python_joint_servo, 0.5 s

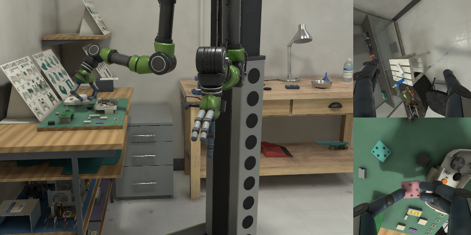R joints 52 -2 104 32 -77 126, 379 -508 75, 0 0 -100, -100 -3 0, 25, tips 0 -21 129, 12 21 131, -12 21 131. L joints 43 -13 123 -1 -114 -1, 346 470 131, 43 40 -81, -60 -54 -59, 126, tips 0 75 145, 12 -74 147, -12 -74 147. Torso joints 751. Base. Camera 905 1298 474, -48 -84 -26, -87 50 -1
right.servo_j([0.908, -0.036, 1.811, 0.562, -1.350, 2.204])
right.gripper.move(0.025)
right.move_thumb(0.000, -0.021, 0.129)
right.move_index(0.012, 0.021, 0.131)
right.move_middle(-0.012, 0.021, 0.131)
left.servo_j([0.753, -0.221, 2.149, -0.011, -1.995, -0.020])
left.gripper.move(0.126)
left.move_thumb(0.000, 0.075, 0.145)
left.move_index(0.012, -0.074, 0.147)
left.move_middle(-0.012, -0.074, 0.147)
torso.move(0.751)
base.move(0.000, 0.000, 0.000)

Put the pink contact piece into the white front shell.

right.servo_j([1.149, -0.156, 1.911, 0.461, -1.228, 2.395])
right.gripper.move(0.010)
right.move_thumb(0.000, -0.019, 0.128)
right.move_index(0.012, 0.019, 0.130)
right.move_middle(-0.012, 0.019, 0.130)
left.servo_j([0.752, -0.220, 2.147, -0.011, -1.995, -0.019])
